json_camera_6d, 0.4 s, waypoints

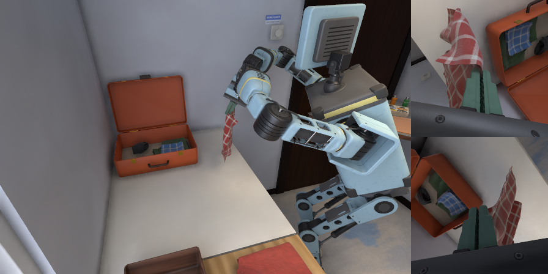R 150 -198 1231, -39 77 50, 89 46 -1, 2. L 108 -117 1095, -35 70 62, -89 -46 1, 2. Base. Camera 773, -3 -86 -50
{"right": {"position": [0.150, -0.198, 1.231], "rotation": [0.241, -0.438, 0.866, 0.887, 0.462, -0.013], "gripper": 0.002}, "left": {"position": [0.108, -0.117, 1.095], "rotation": [-0.296, 0.550, -0.781, -0.888, -0.460, 0.012], "gripper": 0.002}, "base": [0.000, 0.000, 0.000]}

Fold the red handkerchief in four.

{"right": {"position": [0.149, -0.199, 1.233], "rotation": [0.246, -0.437, 0.865, 0.884, 0.466, -0.016], "gripper": 0.000}, "left": {"position": [0.101, -0.108, 1.079], "rotation": [-0.294, 0.545, -0.785, -0.888, -0.460, 0.013], "gripper": 0.005}, "base": [0.000, 0.000, 0.000]}
